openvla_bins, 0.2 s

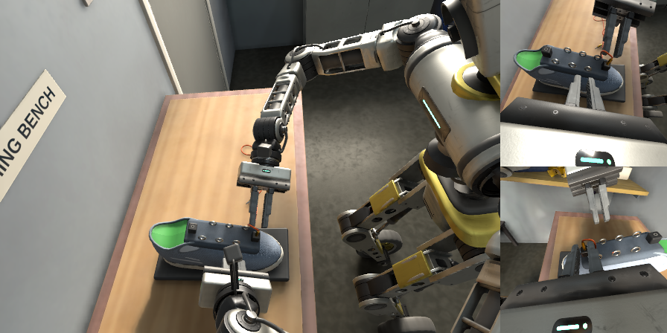R 18 117 671, -12 96 -26, -98 -16 -12, 15. L -34 180 613, -9 -23 97, 98 16 13, 12. Base. Camera 740, -13 -61 -78

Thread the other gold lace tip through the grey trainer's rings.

129 111 142 135 145 134 36 128 128 128 128 128 128 29 128 128 128
